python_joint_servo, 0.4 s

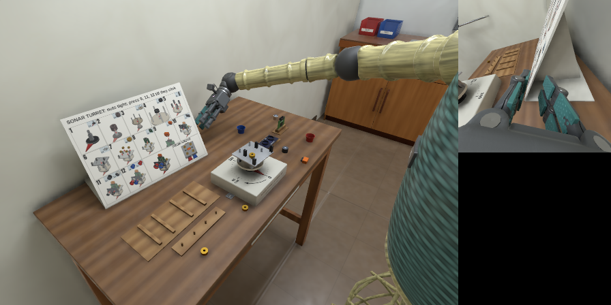R joints 63 44 100 59 147 73 -69, 869 -269 113, -5 91 -41, 86 -17 -49, 28. Torso joints 839. Base. Camera 238 427 648, 47 -65 -59, -81 -58 0
arm.servo_j([1.108, 0.773, 1.752, 1.027, 2.571, 1.272, -1.204])
arm.gripper.move(0.028)
torso.move(0.839)
base.move(0.000, 0.000, 0.000)

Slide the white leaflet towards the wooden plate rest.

arm.servo_j([1.102, 0.766, 1.750, 1.043, 2.567, 1.248, -1.199])
